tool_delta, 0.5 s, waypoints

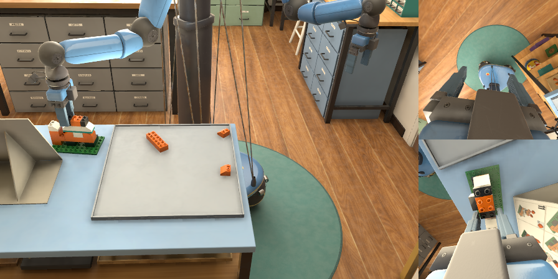R -445 730 1066, 0 100 0, -8 0 -100, 39. L 560 651 1330, 0 100 0, -74 0 -67, 94. Base. Camera 1698, 1 60 80, 100 -2 0

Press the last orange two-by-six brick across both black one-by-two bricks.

R519499465500500500508 L500500500 B499499500
